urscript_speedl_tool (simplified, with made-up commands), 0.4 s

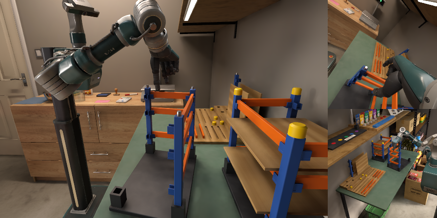R -7 107 608, 4 100 8, 32 -9 94, 52, tips 15 2 124, 15 95 125, 6 44 75, -10 40 66, -22 39 59. Base. Camera 400, -1 31 95, 100 2 0

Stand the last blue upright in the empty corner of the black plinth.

speedl(in_tool([0.123, -0.096, -0.055, 0.08, -0.26, 0.67]), a=5)
rq_move(194)
set_thumb([0.000, 0.044, 0.000])
set_index([-0.001, -0.045, 0.000])
set_middle([0.000, 0.000, 0.000])
set_ring([0.000, 0.000, 0.000])
set_little([0.000, 0.000, 0.000])
set_base([0.000, 0.000, 0.000])
